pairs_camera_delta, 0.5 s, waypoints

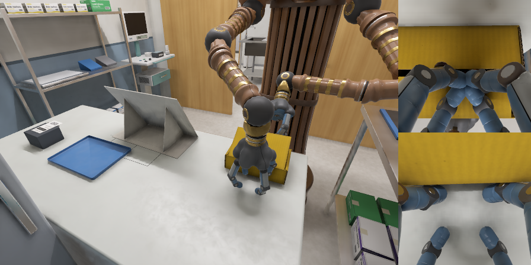R 186 168 708, 9 80 59, 29 55 -78, 69, tips 0 -45 179, 45 0 178, 0 44 179, -45 0 179. L 296 28 818, -32 91 -24, 86 39 33, 3, tips 0 13 175, 9 2 174, 0 -9 172, -9 2 173. Base. Camera 549, -4 -86 -52

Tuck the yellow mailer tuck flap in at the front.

R: position x=+0 y=-15 z=-9 rotation rx=-0.5 ry=-1.1 rz=-0.6 grip=+1 thumb thumb_x=+0 thumb_y=+0 thumb_z=+0 index index_x=+3 index_y=-2 index_z=+1 middle middle_x=+0 middle_y=+0 middle_z=+0 ring ring_x=+0 ring_y=+0 ring_z=+0 | L: position x=-2 y=+18 z=+17 rotation rx=+0.0 ry=-1.4 rz=-0.9 grip=-3 thumb thumb_x=+0 thumb_y=-15 thumb_z=-10 index index_x=-21 index_y=+0 index_z=-15 middle middle_x=+0 middle_y=+19 middle_z=-14 ring ring_x=+20 ring_y=-2 ring_z=-14 | base forward=+0 left=+0 turn_left=+0.0
